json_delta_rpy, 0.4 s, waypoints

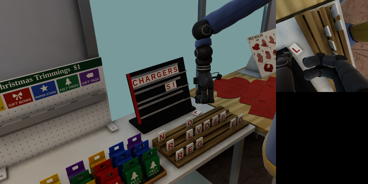R 562 -321 80, -15 10 -98, -80 58 18, 55, tips 0 -104 171, 15 -25 119, -15 -26 122. Camera 78 490 627, 69 -58 -43, -67 -74 -9

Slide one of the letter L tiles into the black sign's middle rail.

{"arm": {"position": {"x": -0.4, "y": -0.7, "z": -55.2}, "thumb": {"thumb_x": 0.0, "thumb_y": -0.1, "thumb_z": -0.3}, "index": {"index_x": 0.0, "index_y": 0.1, "index_z": 0.0}, "middle": {"middle_x": 0.0, "middle_y": 0.6, "middle_z": -3.1}}}
